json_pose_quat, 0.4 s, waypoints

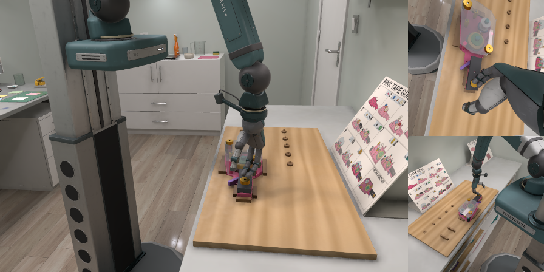R 511 -109 101, -17 -58 -80, 23 77 -60, 53, tips 15 13 125, 23 81 125, 6 81 125. Base. Camera 771 -843 493, -41 84 -36, 90 43 -3
{"arm": {"position": [0.511, -0.109, 0.101], "rotation": [0.044, -0.135, -0.939, 0.314], "gripper": 0.053, "thumb": [0.015, 0.013, 0.125], "index": [0.023, 0.081, 0.125], "middle": [0.006, 0.081, 0.125]}, "base": [0.000, 0.000, 0.000]}

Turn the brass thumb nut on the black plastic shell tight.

{"arm": {"position": [0.532, -0.105, 0.101], "rotation": [-0.109, 0.322, -0.892, 0.298]}}
